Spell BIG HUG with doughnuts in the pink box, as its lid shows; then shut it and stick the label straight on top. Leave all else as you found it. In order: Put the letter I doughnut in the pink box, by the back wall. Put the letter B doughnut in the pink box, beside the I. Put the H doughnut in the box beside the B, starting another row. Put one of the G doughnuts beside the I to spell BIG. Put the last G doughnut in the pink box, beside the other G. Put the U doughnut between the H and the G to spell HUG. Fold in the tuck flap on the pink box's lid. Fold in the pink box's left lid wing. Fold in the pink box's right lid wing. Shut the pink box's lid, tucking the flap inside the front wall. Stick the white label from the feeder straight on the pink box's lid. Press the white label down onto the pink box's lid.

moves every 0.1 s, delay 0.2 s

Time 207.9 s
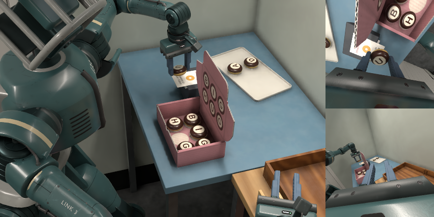C540 R557687418522500598598500478028e473697383 L505730568503600505413505451050e450690618

L502515434504479508500
L510517435504481508500e582474455
L516517440504483507500e572480449
L518516447504485505500e558488449
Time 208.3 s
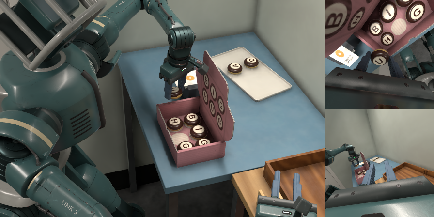C540 R557687418522500598598500478028e473697383 L502735543491599508434500425050e476680611

L514513460503488504500e540495458
L510509473502492503500
L505505486
L502502494
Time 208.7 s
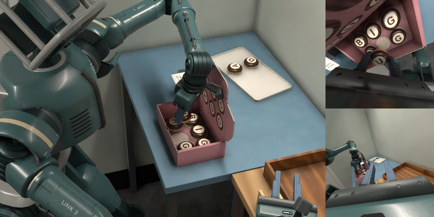C540 R557687417522500598598500478028e473697383 L508741524481598511449501414050e500674591

hold
hold
L499506500500501500500
L498514501500503500500
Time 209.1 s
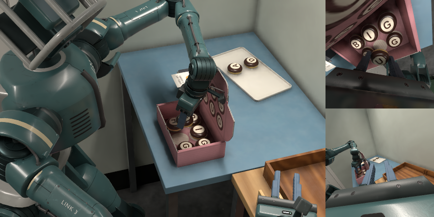C540 R557687418522500598598500478028e473697383 L509741521481597511451500413050e503674587

L496523502500504500500
L495529502500503500500
L494530503500502500500
L495526503
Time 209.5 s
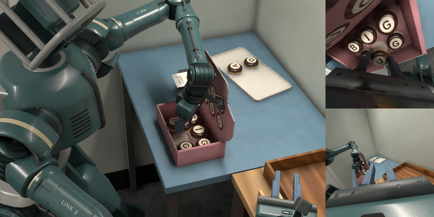C540 R557687418522500598598500478028e473697383 L507748522481597512448500415050e504676587

L496520503
L497514502
L499508501
hold
